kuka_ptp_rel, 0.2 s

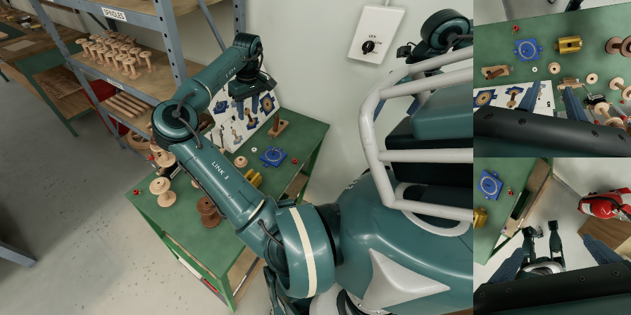R joints 149 44 -108 113 -43 97 -114, 310 -166 334, 0 0 -100, 0 -100 0, 110. L joints 126 36 -108 84 -62 97 -113, 487 199 278, 0 -1 -100, -37 93 -1, 43. Torso joints 364. Base. Camera -86 329 711, 66 -10 -74, -19 -98 -4

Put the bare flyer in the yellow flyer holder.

R: PTP_REL {A1 0.03, A2 -0.05, A3 0.03, A4 -0.10, A5 0.05, A6 0.07, A7 -0.02}
L: PTP_REL {A1 -0.66, A2 4.08, A3 -2.68, A4 -2.49, A5 -2.14, A6 -0.33, A7 0.34}
L: GRIP(34.5)
